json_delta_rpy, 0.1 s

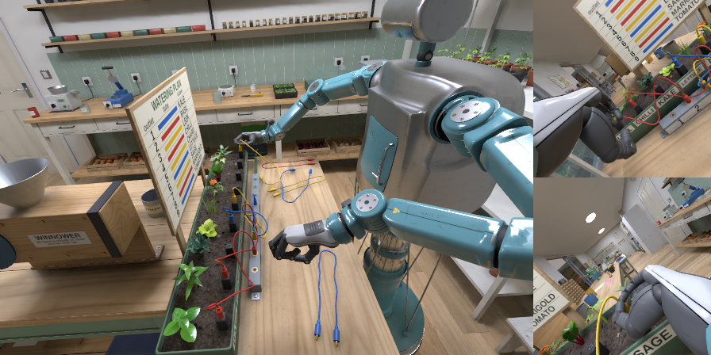R 607 -380 140, 51 86 -11, 86 -51 2, 0, tips 18 38 106, 19 52 109, 7 45 63. L 448 330 173, 36 0 -93, -93 0 -36, 12, tips 17 -28 106, 18 -66 108, 7 -43 74. Base. Camera 479 717 652, 1 -84 -54, -100 3 -7

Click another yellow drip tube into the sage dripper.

{"right": {"position": {"x": -0.9, "y": 0.0, "z": -5.1}, "rotation": {"roll": 0.1, "pitch": 0.0, "yaw": 0.2}}}
